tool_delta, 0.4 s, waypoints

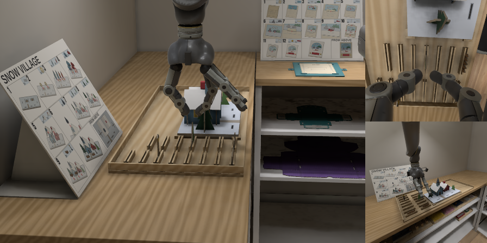R 15 418 1414, 1 100 0, 99 -1 -13, 12, tips 0 -19 176, 30 123 159, 0 17 178, -30 124 157. Base. Camera 531, -1 31 95, 100 2 0

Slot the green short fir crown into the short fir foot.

R499500508501500500501t500500500i500503497m500500500r500500500 B500500500
